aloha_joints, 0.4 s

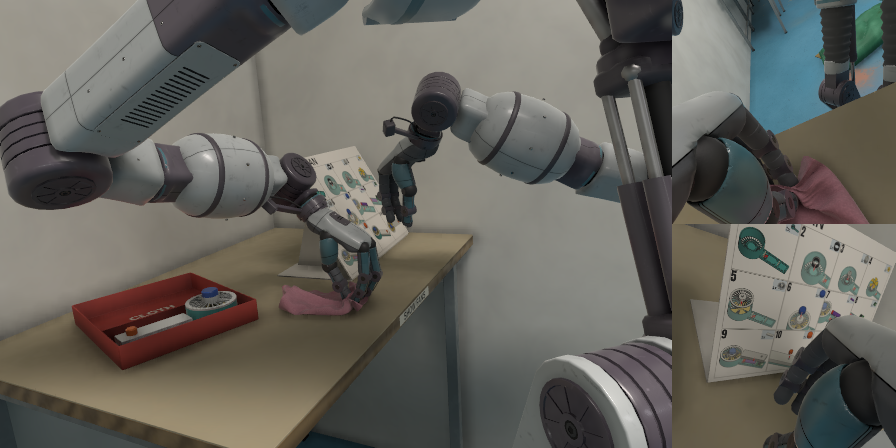R joints 48 24 -56 126 12 -98 54, 537 43 145, 0 0 -100, 98 17 0, 32, tips 21 32 154, 30 84 155, 6 84 154. L joints 60 55 -71 108 98 -71 -78, 455 179 23, -6 2 -100, 52 86 -1, 0, tips 22 -51 151, 30 -69 154, 6 -69 153. Torso joints 524. Base. Camera -432 378 358, 96 -20 -21, -22 -97 -8
[1.043, 0.957, -1.236, 1.889, 1.704, -1.244, -1.365, 0.00, 0.022, -0.051, 0.151, 0.030, -0.069, 0.154, 0.006, -0.069, 0.153, 0.841, 0.420, -0.980, 2.204, 0.211, -1.705, 0.939, 0.27, 0.021, 0.032, 0.154, 0.030, 0.084, 0.155, 0.006, 0.084, 0.154, 0.524, 0.000, 0.000, 0.000]

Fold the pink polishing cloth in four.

[1.048, 0.960, -1.232, 1.898, 1.708, -1.251, -1.358, 0.00, 0.023, -0.058, 0.149, 0.029, -0.062, 0.152, 0.006, -0.067, 0.153, 0.840, 0.421, -0.980, 2.204, 0.210, -1.704, 0.939, 0.27, 0.021, 0.032, 0.154, 0.030, 0.084, 0.155, 0.006, 0.084, 0.154, 0.524, 0.000, 0.000, 0.000]
